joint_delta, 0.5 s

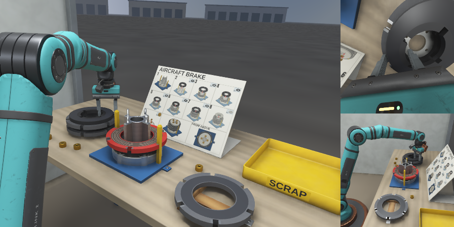R joints -10 20 83 0 76 -10, 843 141 73, 0 0 -100, -35 94 0, 56. Camera -147 -336 482, 92 18 -35, 21 -98 4

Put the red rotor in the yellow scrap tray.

R500497477499526500500
